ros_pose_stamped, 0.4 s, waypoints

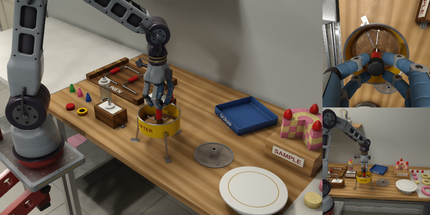R 631 -256 178, 0 1 -100, 99 15 0, 20, tips 18 -18 147, 18 18 146, -18 18 147, -18 -18 147. Camera -123 -1047 853, 59 61 -54, 71 -71 -2
pose: {position: {x: 0.6310, y: -0.2564, z: 0.1783}, orientation: {x: -0.652, y: -0.759, z: -0.002, w: 0.001}}
gripper: {position: 0.0200}
thumb: {thumb_x: 0.0182, thumb_y: -0.0178, thumb_z: 0.1467}
index: {index_x: 0.0184, index_y: 0.0182, index_z: 0.1464}
middle: {middle_x: -0.0184, middle_y: 0.0184, middle_z: 0.1465}
ring: {ring_x: -0.0184, ring_y: -0.0180, ring_z: 0.1466}

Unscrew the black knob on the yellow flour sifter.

pose: {position: {x: 0.6309, y: -0.2564, z: 0.1783}, orientation: {x: -0.922, y: -0.388, z: -0.001, w: 0.002}}
thumb: {thumb_x: 0.0182, thumb_y: -0.0180, thumb_z: 0.1470}
index: {index_x: 0.0184, index_y: 0.0184, index_z: 0.1463}
middle: {middle_x: -0.0184, middle_y: 0.0183, middle_z: 0.1464}
ring: {ring_x: -0.0184, ring_y: -0.0182, ring_z: 0.1465}
